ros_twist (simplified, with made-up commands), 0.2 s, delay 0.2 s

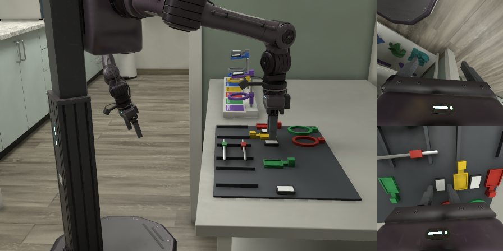R 340 -538 864, 0 0 -100, 53 85 0, 36. L 220 268 638, 30 0 -96, 0 100 0, 110. Base. Camera -431 -1476 1305, 44 83 -33, 88 -47 -1

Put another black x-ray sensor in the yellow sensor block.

right_twist: {linear: {x: -0.002, y: -0.001, z: -0.020}, angular: {x: 0.00, y: 0.00, z: 0.00}}
right_gripper: {position: 0.036}
left_twist: {linear: {x: 0.000, y: 0.000, z: 0.000}, angular: {x: 0.00, y: 0.00, z: 0.00}}
left_gripper: {position: 0.110}
cmd_vel: {linear: {x: 0.000, y: 0.000}, angular: {z: 0.00}}
